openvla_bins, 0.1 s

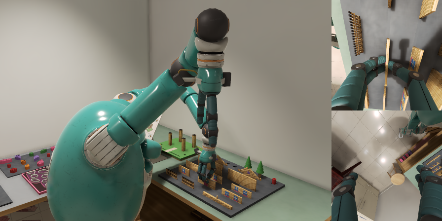R 100 42 793, 0 96 28, -1 -28 96, 126, tips 0 -75 146, 12 74 147, -12 74 147. L 189 315 1558, -3 97 26, 77 -14 63, 1, tips 0 9 145, 12 -8 146, -12 -8 146. Base. Camera 789, 0 -96 -28

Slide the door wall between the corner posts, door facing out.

128 128 128 128 128 128 255 128 128 128 128 128 128 128 128 128 128 125 127 128 128 128 0 128 128 128 128 128 128 128 128 128 128 128 128
